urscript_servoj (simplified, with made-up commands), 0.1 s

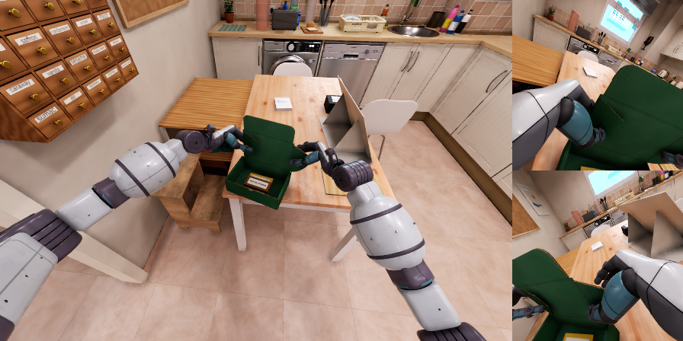R joints 39 28 -18 108 33 -46 69, 771 -115 891, 31 78 -54, 93 -37 0, 50, tips 22 22 153, 30 93 155, 6 93 155. L joints 66 41 -51 90 79 -30 43, 825 78 892, 0 -84 -55, -100 0 0, 5, tips 19 -36 153, 30 -59 154, 5 -63 155. Torso joints 467. Base. Head 4 48. Camera 201 6 1425, 67 5 -74, 7 -100 0
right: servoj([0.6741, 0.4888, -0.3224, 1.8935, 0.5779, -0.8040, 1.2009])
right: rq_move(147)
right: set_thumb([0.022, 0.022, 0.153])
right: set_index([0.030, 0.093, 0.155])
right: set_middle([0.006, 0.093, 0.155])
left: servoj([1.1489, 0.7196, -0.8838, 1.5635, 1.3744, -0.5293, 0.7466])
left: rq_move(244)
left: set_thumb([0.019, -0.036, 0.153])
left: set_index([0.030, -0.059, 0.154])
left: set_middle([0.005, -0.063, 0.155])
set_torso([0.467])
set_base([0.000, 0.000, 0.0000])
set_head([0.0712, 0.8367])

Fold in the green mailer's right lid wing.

right: servoj([0.7047, 0.4904, -0.3269, 1.8512, 0.6019, -0.7938, 1.1818])
right: rq_move(148)
right: set_middle([0.006, 0.094, 0.155])
left: servoj([1.1531, 0.7102, -0.8851, 1.5518, 1.3643, -0.5290, 0.7528])
left: rq_move(255)
left: set_thumb([0.023, -0.047, 0.151])
left: set_index([0.030, -0.054, 0.152])
left: set_middle([0.006, -0.055, 0.151])
set_base([0.000, 0.000, -0.0002])
set_head([0.0729, 0.8364])
